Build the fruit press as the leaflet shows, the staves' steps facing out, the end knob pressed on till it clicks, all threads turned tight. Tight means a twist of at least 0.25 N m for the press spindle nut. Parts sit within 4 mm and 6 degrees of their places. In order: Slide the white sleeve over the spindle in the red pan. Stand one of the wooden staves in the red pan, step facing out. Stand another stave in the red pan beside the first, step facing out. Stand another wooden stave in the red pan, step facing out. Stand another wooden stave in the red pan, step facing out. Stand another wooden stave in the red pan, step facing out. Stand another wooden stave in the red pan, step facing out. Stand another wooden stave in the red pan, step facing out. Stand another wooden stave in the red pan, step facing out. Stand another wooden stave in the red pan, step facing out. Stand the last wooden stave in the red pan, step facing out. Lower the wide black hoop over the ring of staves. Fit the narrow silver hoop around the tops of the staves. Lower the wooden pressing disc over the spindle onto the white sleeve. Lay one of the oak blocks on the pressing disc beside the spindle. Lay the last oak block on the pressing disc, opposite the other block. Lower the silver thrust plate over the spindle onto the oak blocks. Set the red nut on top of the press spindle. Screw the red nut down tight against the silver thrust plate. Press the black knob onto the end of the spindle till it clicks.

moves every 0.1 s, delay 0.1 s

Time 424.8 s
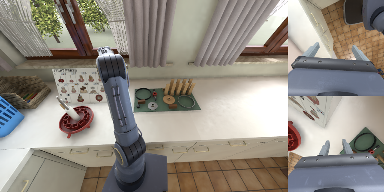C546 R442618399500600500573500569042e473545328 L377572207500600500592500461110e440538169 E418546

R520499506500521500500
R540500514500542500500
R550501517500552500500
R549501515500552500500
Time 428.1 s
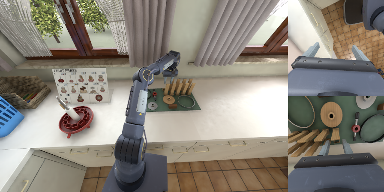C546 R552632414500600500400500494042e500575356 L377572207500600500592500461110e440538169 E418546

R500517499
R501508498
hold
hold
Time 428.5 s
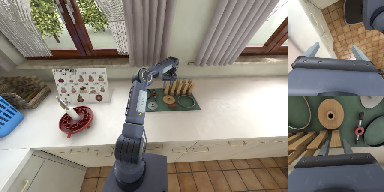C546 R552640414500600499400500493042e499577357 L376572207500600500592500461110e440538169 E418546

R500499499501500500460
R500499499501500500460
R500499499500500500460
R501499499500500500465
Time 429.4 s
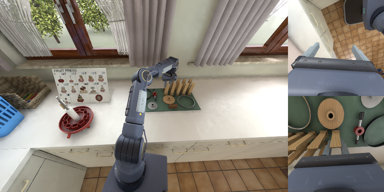C546 R552640414500600500400500493027e499576357 L376572207500600500592500461110e440538169 E418546

R500482499
R498478499500498500500
R494479500500494500500
R482478504500483500500
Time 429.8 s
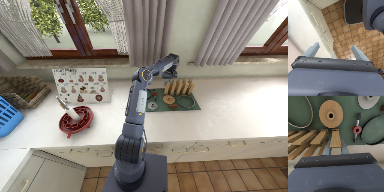C546 R551634414500600500400500491027e499575356 L376572207500600500592500461110e440538169 E418546

R468478507500471500500
R457479507500461500500
R452478506500455500500
R448477505500450500500e475483490
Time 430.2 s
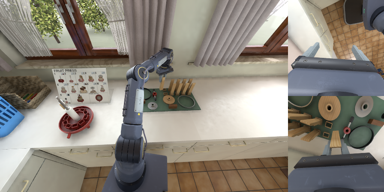C546 R537625417500600500415500447027e493569354 L376572207500600500592500461110e440538169 E418546

R449478502499450500500
R449480501499450500500
R449481499500449501500
R451482497500449501500
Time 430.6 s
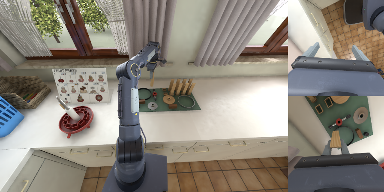C546 R515616419501600500474500403027e483561348 L377571207500600500592500461110e440538169 E418546

R451483495500448500500
R452485493500449500500
R451485491499447501500
R452486489499447500500
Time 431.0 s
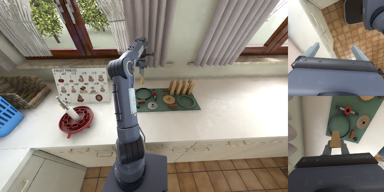C546 R493609417500600500548500412027e478554341 L377572207500600500592500461110e440538169 E418546

R452488488500447500500
R453489487500447501500
R453489485500447501500
R454491483500447500500
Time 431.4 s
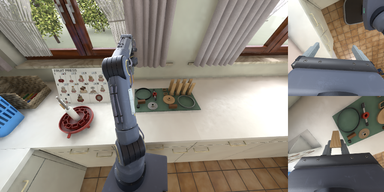C546 R473605412500600500596500473027e475549335 L377572207500600500592500461110e440538169 E418546

R455493481500447500500
R454494479500446500500
R455495478500447500500
R455496477500447500500
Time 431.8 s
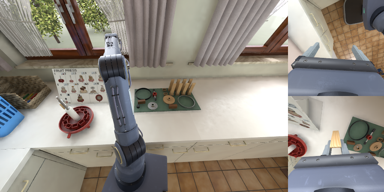C546 R453602405500600500587500549027e474545329 L377572207500600500592500461110e440538169 E418546

R456498477499447500500
R455499475499447501500
R456501474500448501500
R457502473500448500500
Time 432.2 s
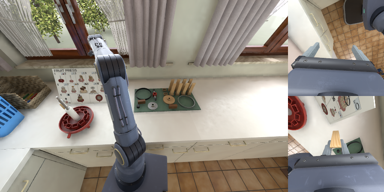C546 R433602395500600499528501596027e472544327 L377572207500600500592500461110e440538169 E418546

R456503472500447500500
R456505472500447501500
R456506472500449501500
R455508471500448501500
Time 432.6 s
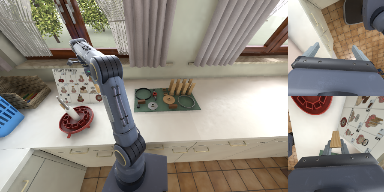C546 R417603385500600500461500592027e469544326 L377572207500600500592500461110e440538169 E418546

R455509472500450500500
R453511473500449500500
R452513474500450501500
R452515477500452501500
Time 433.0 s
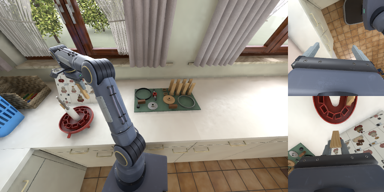C546 R394609372500600500405501531027e460548328 L377572207500600500592500461110e440538169 E418546

R454515480500456501500
R460515485500465501500
R470513489501475501500
R486511488501486501500
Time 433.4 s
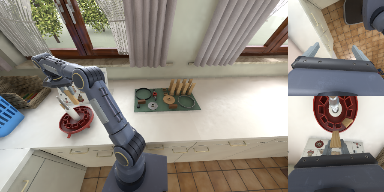C546 R376616365500600500404500473027e447556330 L377572207500600500592500461110e441538169 E418546

R499510486
R506509486500499500500
R506509487
R503508492
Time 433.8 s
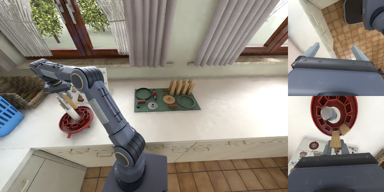C546 R374620360500600500406500465027e446556329 L377571207500600500592500461110e441538169 E418546

R502507497
hold
hold
R501499499
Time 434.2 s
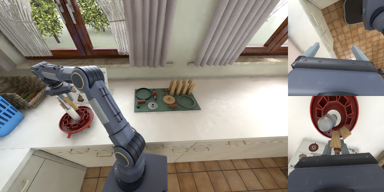C546 R375623359500600500406500465027e447556329 L377572207500600500592500461110e441538169 E418546

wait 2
R501500499
R501502499499500500500
R501504499
R501507500
R501511499
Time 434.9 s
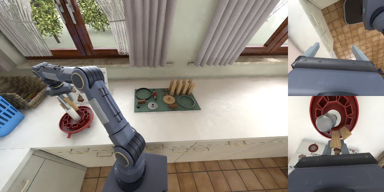C546 R375624359500600499406500465027e447556329 L377572207500600500592500461110e441538169 E418546

R501515499
R501513499
R501508499
R501504499
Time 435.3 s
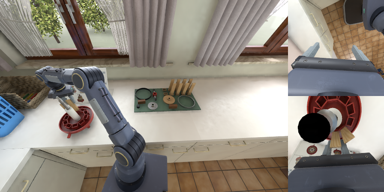C546 R375630359500600499406500465027e446557330 L377572207500600500592500461110e441538169 E418546

hold
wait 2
R501499499500500500510
R501499499500500500506
hold
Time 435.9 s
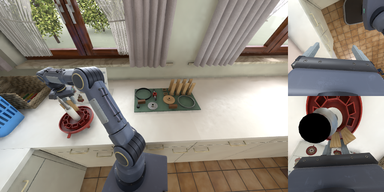C546 R375631359500600500406500465027e446557330 L377572207500600500592500461110e441538169 E418546

hold
R501499499
hold
hold
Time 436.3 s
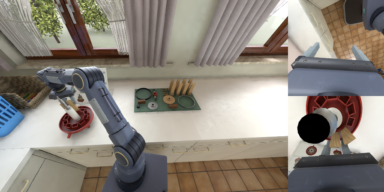C546 R375631359500600499406500465033e446557330 L377572207500600500592500461110e441538169 E418546

hold
hold
hold
R499494504
R497488509
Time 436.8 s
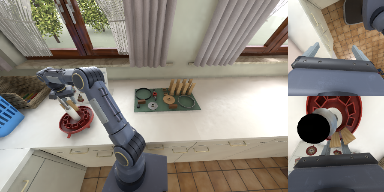C546 R375631359500600499406500465033e446557330 L377572207500600500592500461110e441538169 E418546

R496483512
R497480510
R498471506
R500464501
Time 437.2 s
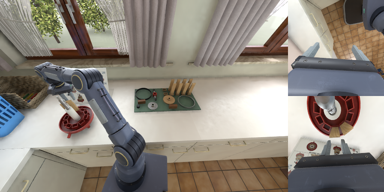C546 R373625363500600499406500465033e444559331 L377572207500600500592500461110e441538169 E418546

R501466498
R502476497
R502488498
hold
